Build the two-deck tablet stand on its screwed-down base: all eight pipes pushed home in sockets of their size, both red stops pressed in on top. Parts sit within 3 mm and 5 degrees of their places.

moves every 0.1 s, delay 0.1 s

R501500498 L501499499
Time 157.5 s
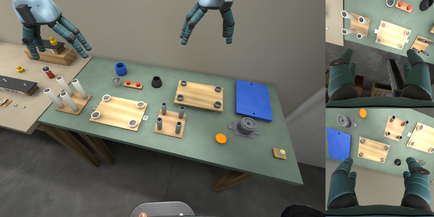C553 R532552358500600500400500495112t519434631i519566631m481566631r481434631e574510295 L429555343500600500600500505112t519566631i519434631m481434631r481566631e399514274

B504502495
B514505481
B527510464
R500502504 L500502503 B537513451
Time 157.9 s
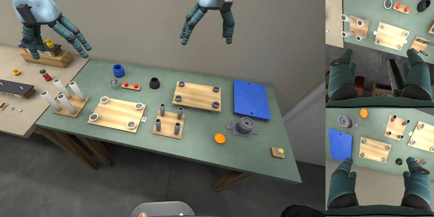C553 R532552359500600501400500495112t519434631i519566631m481566631r481434631e573511297 L429555344500600500600500505112t519566631i519434631m481434631r481566631e399514273

B540514448
B536513453
B525509467
B511504484
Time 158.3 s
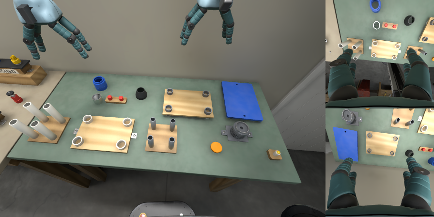C554 R532553358500600499400500495112t519434631i519566631m481566631r481434631e574510292 L429556343500600499600500505112t519566631i519434631m481434631r481566631e400514269

hold
hold
hold
hold
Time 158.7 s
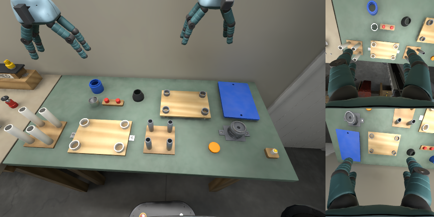C553 R532552358500600501400500495112t519434631i519566631m481566631r481434631e574510296 L429555343500600500600500505112t519566631i519434631m481434631r481566631e398514274

hold
hold
hold
hold
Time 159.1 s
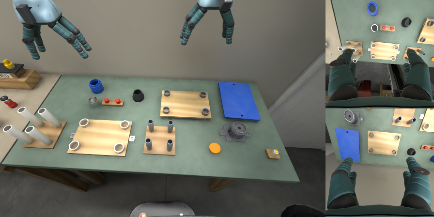C553 R532553358500600500400500495112t519434631i519566631m481566631r481434631e574511294 L429556343500600499600500505112t519566631i519434631m481434631r481566631e399514273

hold
hold
hold
hold
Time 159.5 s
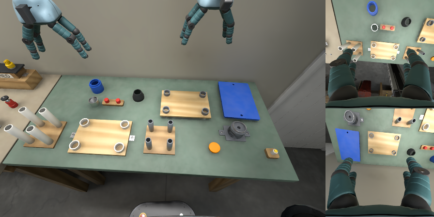C553 R532552358500600500400500495112t519434631i519566631m481566631r481434631e574511295 L429555343500600500600500505112t519566631i519434631m481434631r481566631e399514274

R500499500503501500500
R498498504507502499500
R495497510513503498500
R491495516519503497500
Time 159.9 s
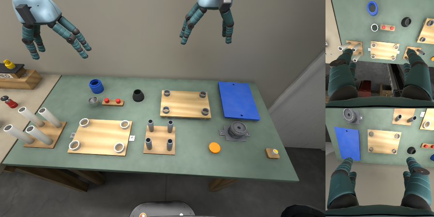C553 R532552359501600504400501496112t519434631i519566631m481566631r481434631e574510295 L429555343500600500600500505112t519566631i519434631m481434631r481566631e399514274

R486493521526503498500
R481489525532502499500e502485489
R475485527536499502500e504483486
R469482526539495506500e505482484
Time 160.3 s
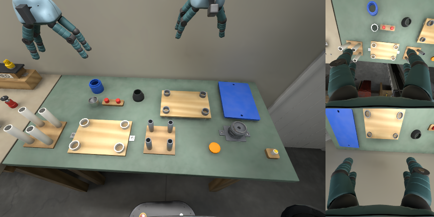C553 R527550367503595530400504500112t519434631i519566631m481566631r481434631e575507292 L429555343500600500600500505112t519566631i519434631m481434631r481566631e399514273

R461481522540488510500e509483483
R454480515539481514500e512485483
R447479506537474517500e516488483
R444478495535468520500e519492485
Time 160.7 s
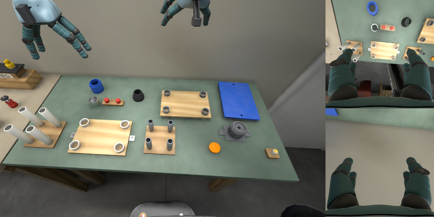C553 R515544375489575565401496488112t519434631i519566631m481566631r481434631e577502287 L429555343500600500600500505112t519566631i519434631m481434631r481566631e399514274

R444473485533463523500e523497487
R449465477532458526500e528503489
R460458472530454526500e532511493
R479457472527454522500e535519497
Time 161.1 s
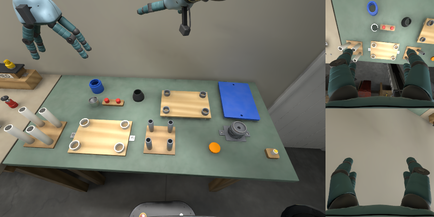C553 R497534373448541575415484449112t519434631i519566631m481566631r481434631e583500283 L429555343500600500600500505112t519566631i519434631m481434631r481566631e399514274

R499465474523457515500e536525500
R518480477518461507500e535529502
R529499476513464498500e532530502
R534518470507466488500e528528501
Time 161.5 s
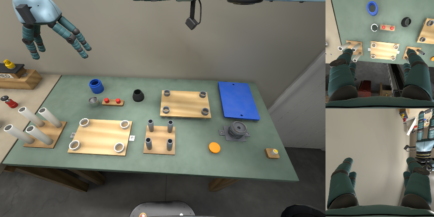C553 R495523365415514550449489415112t519434631i519566631m481566631r481434631e594505282 L429555343500600500600500505112t519566631i519434631m481434631r481566631e399514274

R533535460502466479500e522524500
R531548448496466469500e516518499
R531555439492467460500e510512499
R535556435490470452500e504505500
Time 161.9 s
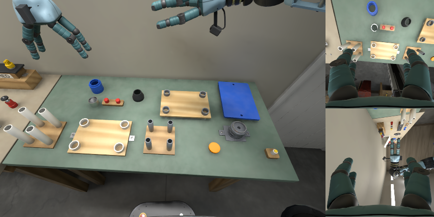C553 R504533351407532517482499402112t519434631i519566631m481566631r481434631e602513281 L429555343500600500600500505112t519566631i519434631m481434631r481566631e399514274

R541553438490476446500e499499501
R549544446492482443500e496495501
R554533457496490442500e493493501
R556520470500496445500e492492502
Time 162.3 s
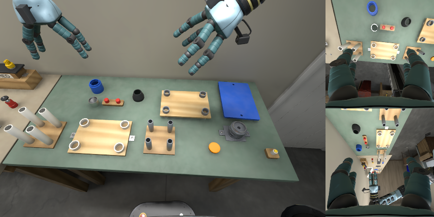C553 R517550332436576491506493400112t519434631i519566631m481566631r481434631e604514280 L429555343500600500600500505112t519566631i519434631m481434631r481566631e399514274

R554509481503501450500e491492502
R549500489505505458500e492492502
R541496494506506466500e493493501
R531493496506506474500e494495501
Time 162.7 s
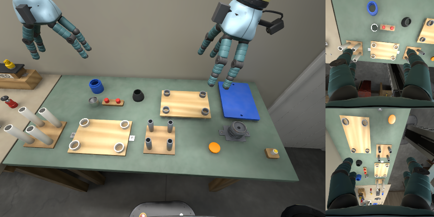C553 R534554326481598494501494400112t519434631i519566631m481566631r481434631e602512280 L429555343500600500600500505112t519566631i519434631m481434631r481566631e399514274

R521494498505504482500e495496502
hold
hold
R502499499
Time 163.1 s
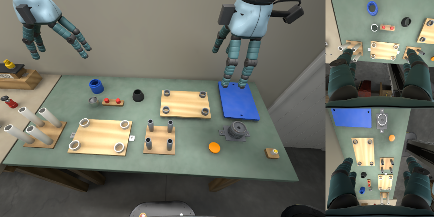C553 R541552326499600499497499400112t519434631i519566631m481566631r481434631e601510280 L429555343500600500600500505112t519566631i519434631m481434631r481566631e399514274

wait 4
R500499498
hold
R500499497
hold
hold
